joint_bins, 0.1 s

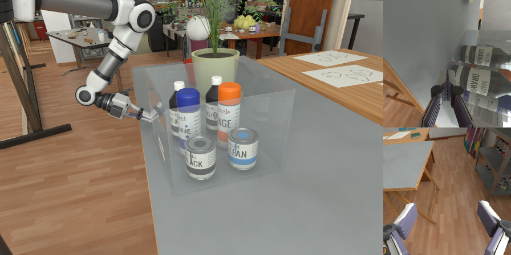R joints 122 43 104 87 -46 15, 598 -332 1005, 64 66 -38, 70 -71 -5, 96. L joints 67 73 122 -52 106 71, 194 563 844, 82 39 -42, 40 12 91, 0. Torso joints 740. Camera 713 -59 1237, -43 76 -49, 88 47 -4

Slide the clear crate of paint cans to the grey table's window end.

128 128 128 128 128 128 255 132 125 126 137 130 130 0 128
